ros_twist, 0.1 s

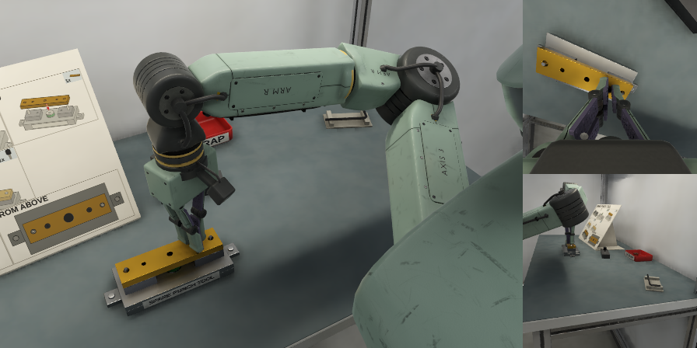R 571 114 72, 0 -1 -100, 25 -97 1, 5. Base. Camera 113 305 587, 63 -44 -64, -58 -81 -2

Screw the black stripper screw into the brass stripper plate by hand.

twist: {linear: {x: -0.002, y: -0.003, z: 0.000}, angular: {x: 0.01, y: -0.08, z: -2.04}}
gripper: {position: 0.000}
cmd_vel: {linear: {x: 0.000, y: 0.000}, angular: {z: 0.00}}
